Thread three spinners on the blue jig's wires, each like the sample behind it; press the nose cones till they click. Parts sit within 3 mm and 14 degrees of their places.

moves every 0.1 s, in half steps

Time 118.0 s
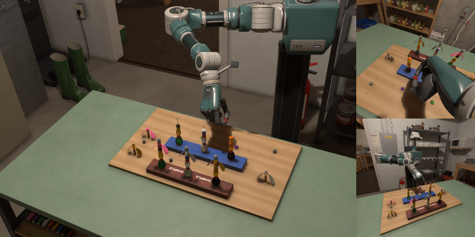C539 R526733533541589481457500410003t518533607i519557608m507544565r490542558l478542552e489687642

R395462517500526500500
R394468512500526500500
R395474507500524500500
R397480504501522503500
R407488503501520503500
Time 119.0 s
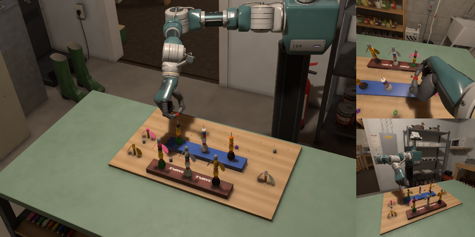C539 R487726534534589469433500426003t518533607i519557608m507544565r490542558l478542552e489691651

hold
hold
hold
R502500501
R502504501
R503510502
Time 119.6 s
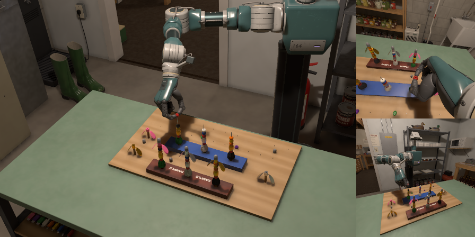C539 R487727534533589469432500426003t518533607i519557608m507544565r490542558l478542552e489691651

R503514502
R503518502
R503522502
R503526502
R502522501
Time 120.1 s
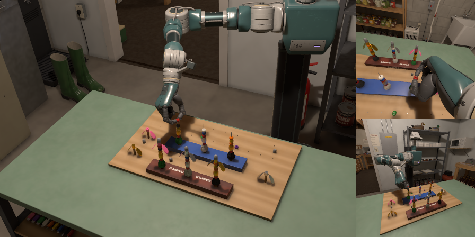C539 R487733534533589469432500426003t518533607i519557608m507544565r490542558l478542552e489691651

R502516501
R502508501
hold
hold
R503498502
Rr500501499
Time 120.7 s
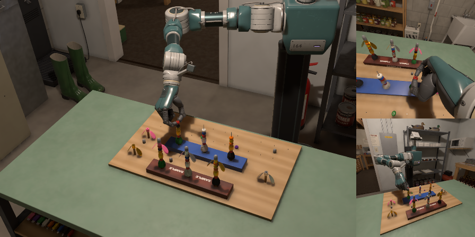C539 R487735534533589469432500426003t518533607i519557608m507544565r490542558l478542552e489691651

Rt500500503i499500504
Rt501489512i497516515m500500503r500500501
Rt498470518i496536517m500500506l501500501
Rt497463513i498541510m500500506r500498506l501497503
Rt498468504i500531500m500500506r500499504l501498506
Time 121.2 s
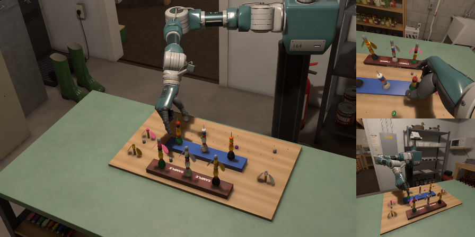C539 R487735534533589469432500426055t516500625i515597626m507544570r490541561l479540554e489691651

Rt499483498m500499505
Rt499492498r500500502l500500503
Rr500500502l500500502
Rr500500502
Rt500499500r500500502
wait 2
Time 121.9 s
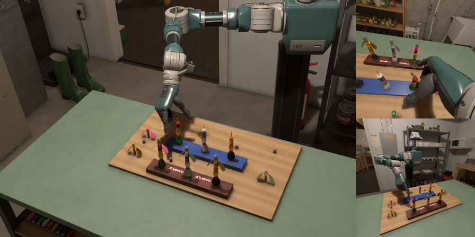C539 R487735534533589469432500426072t515488623i515606624m507543575r490541565l479539559e489691651

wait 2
R501498503t500510502i500491502
R497498505t500515502i500485502
R493500507t500515501i500485501
R491502511500502500500t500510500i500489500
R488502511t500509500i500490500
